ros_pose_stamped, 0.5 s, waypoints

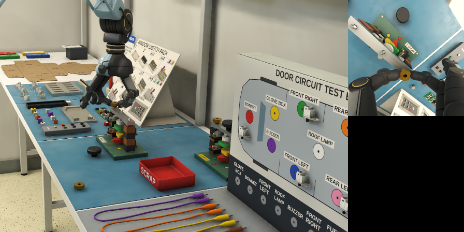R 664 168 123, -1 1 -100, -57 82 2, 21, tips 0 -25 157, 30 98 175, 0 19 159, -30 98 175. Base. Camera -37 -1268 564, 52 80 -28, 84 -54 4
pose: {position: {x: 0.6637, y: 0.1675, z: 0.1229}, orientation: {x: 0.297, y: -0.955, z: -0.008, w: 0.005}}
gripper: {position: 0.0212}
thumb: {thumb_x: 0.0000, thumb_y: -0.0251, thumb_z: 0.1571}
index: {index_x: 0.0303, index_y: 0.0984, index_z: 0.1754}
middle: {middle_x: 0.0000, middle_y: 0.0194, middle_z: 0.1592}
ring: {ring_x: -0.0303, ring_y: 0.0979, ring_z: 0.1749}
base: {forward: 0.0000, left: 0.0000, turn_left: 0.000}

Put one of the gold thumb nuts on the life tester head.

pose: {position: {x: 0.6653, y: 0.1675, z: 0.1220}, orientation: {x: -0.175, y: -0.984, z: -0.008, w: 0.002}}
gripper: {position: 0.0067}
thumb: {thumb_x: 0.0000, thumb_y: -0.0124, thumb_z: 0.1513}
index: {index_x: 0.0303, index_y: 0.0983, index_z: 0.1754}
middle: {middle_x: 0.0000, middle_y: -0.0036, middle_z: 0.1463}
ring: {ring_x: -0.0303, ring_y: 0.0948, ring_z: 0.1761}
base: {forward: 0.0001, left: 0.0000, turn_left: 0.000}
